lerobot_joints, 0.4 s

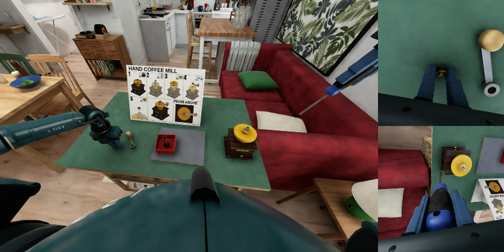R joints 114 69 -83 93 -69 106 16, 434 -362 1243, 11 24 -97, -26 94 20, 32. L joints 57 68 -79 94 -103 70 33, 424 399 863, 0 -1 -100, 11 -99 1, 18. Torso joints 469. Base. Head 5 48. Camera 107 6 1395, 67 6 -74, 9 -100 0
{"right_j1.pos": 113.9, "right_j2.pos": 69.0, "right_j3.pos": -83.5, "right_j4.pos": 92.5, "right_j5.pos": -69.5, "right_j6.pos": 106.0, "right_j7.pos": 15.8, "right_grip.pos": 29, "left_j1.pos": 56.9, "left_j2.pos": 68.3, "left_j3.pos": -79.4, "left_j4.pos": 93.8, "left_j5.pos": -103.5, "left_j6.pos": 70.2, "left_j7.pos": 33.2, "left_grip.pos": 16, "t1.pos": 468.9, "forward.pos": 0.0, "left.pos": 0.0, "turn_left.pos": 0.0, "pan.pos": 4.9, "tilt.pos": 48.1}

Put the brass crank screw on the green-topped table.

{"right_j1.pos": 114.0, "right_j2.pos": 69.0, "right_j3.pos": -83.5, "right_j4.pos": 92.5, "right_j5.pos": -69.5, "right_j6.pos": 106.1, "right_j7.pos": 15.8, "right_grip.pos": 0, "left_j1.pos": 56.9, "left_j2.pos": 68.4, "left_j3.pos": -79.4, "left_j4.pos": 93.9, "left_j5.pos": -103.5, "left_j6.pos": 70.3, "left_j7.pos": 33.3, "left_grip.pos": 28, "t1.pos": 468.8, "forward.pos": 0.0, "left.pos": 0.0, "turn_left.pos": 0.0, "pan.pos": 4.9, "tilt.pos": 48.0}
